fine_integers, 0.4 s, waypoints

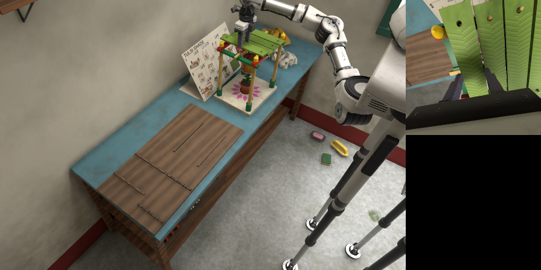R 817 -205 386, 0 0 -100, -6 -100 0, 49. Base. Camera 229 929 1189, 38 -52 -76, -81 -59 -1
81705,-20506,38593,31373,-997,-11,4905,0,0,0

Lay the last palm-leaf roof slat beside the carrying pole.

81678,-20521,37878,31372,-994,-12,3803,36,36,3
